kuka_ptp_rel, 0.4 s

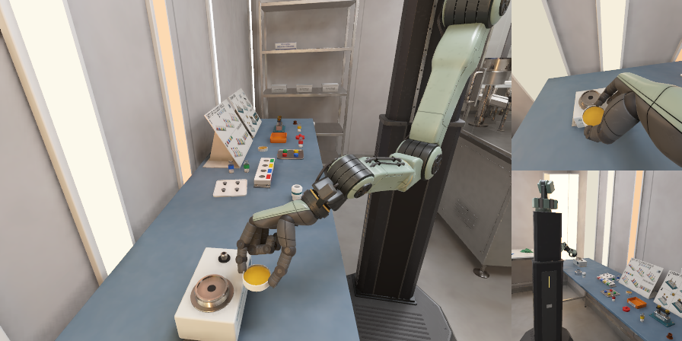R joints 38 16 90 -27 -62 87, 576 -472 129, 61 -20 -77, -33 -95 -1, 32, tips 20 21 148, 20 91 150, 8 54 76, -14 52 67. Torso joints 758. Base. Camera 966 -377 532, -89 -21 -41, -21 98 -4

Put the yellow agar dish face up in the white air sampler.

PTP_REL {A1 3.32, A2 4.64, A3 -6.56, A4 -2.11, A5 0.56, A6 3.08}
GRIP(17.3)
